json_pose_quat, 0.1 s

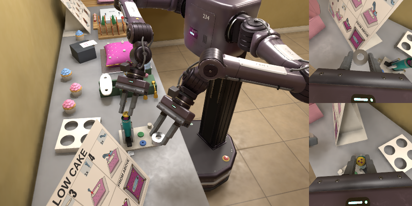R 588 160 158, 56 41 -72, 60 -80 0, 25. L 555 330 168, 72 13 -68, 18 -98 0, 41. Base. Camera 816 735 740, -39 -64 -66, -85 52 -1
{"right": {"position": [0.588, 0.160, 0.158], "rotation": [0.117, -0.880, -0.292, -0.355], "gripper": 0.025}, "left": {"position": [0.555, 0.330, 0.168], "rotation": [0.037, -0.913, -0.081, -0.397], "gripper": 0.041}, "base": [0.000, 0.000, 0.000]}

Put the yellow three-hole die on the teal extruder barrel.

{"right": {"position": [0.590, 0.162, 0.154], "rotation": [0.117, -0.880, -0.292, -0.356], "gripper": 0.020}, "left": {"position": [0.555, 0.329, 0.169], "gripper": 0.032}}
